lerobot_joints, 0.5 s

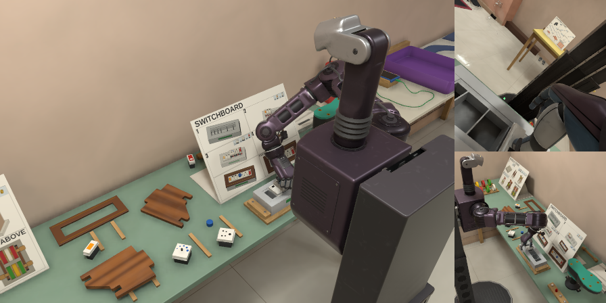R joints 93 34 -129 103 119 -73 -129, 342 -149 865, 0 0 -100, -100 -5 0, 36, tips 12 6 104, 13 73 105, 5 36 62, -9 34 53, -19 34 48. Torso joints 697. Base. Camera -311 535 1713, 66 -45 -60, -58 -81 -2
{"j1.pos": 92.8, "j2.pos": 33.6, "j3.pos": -128.9, "j4.pos": 102.5, "j5.pos": 118.7, "j6.pos": -73.0, "j7.pos": -129.2, "grip.pos": 45, "thumb_x.pos": 12.2, "thumb_y.pos": 5.8, "thumb_z.pos": 104.2, "index_x.pos": 12.5, "index_y.pos": 72.6, "index_z.pos": 105.1, "middle_x.pos": 5.2, "middle_y.pos": 36.2, "middle_z.pos": 61.7, "ring_x.pos": -8.6, "ring_y.pos": 33.9, "ring_z.pos": 53.3, "little_x.pos": -18.5, "little_y.pos": 33.6, "little_z.pos": 48.3, "t1.pos": 696.7, "forward.pos": 0.0, "left.pos": 0.0, "turn_left.pos": 0.0}

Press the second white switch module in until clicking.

{"j1.pos": 90.0, "j2.pos": 33.1, "j3.pos": -128.9, "j4.pos": 100.3, "j5.pos": 117.6, "j6.pos": -72.0, "j7.pos": -130.3, "grip.pos": 43, "thumb_x.pos": 12.1, "thumb_y.pos": 6.7, "thumb_z.pos": 104.2, "index_x.pos": 12.5, "index_y.pos": 72.5, "index_z.pos": 105.1, "middle_x.pos": 5.2, "middle_y.pos": 36.5, "middle_z.pos": 62.6, "ring_x.pos": -8.6, "ring_y.pos": 33.9, "ring_z.pos": 55.3, "little_x.pos": -18.0, "little_y.pos": 32.6, "little_z.pos": 50.2, "t1.pos": 696.6, "forward.pos": 0.0, "left.pos": 0.0, "turn_left.pos": 0.0}
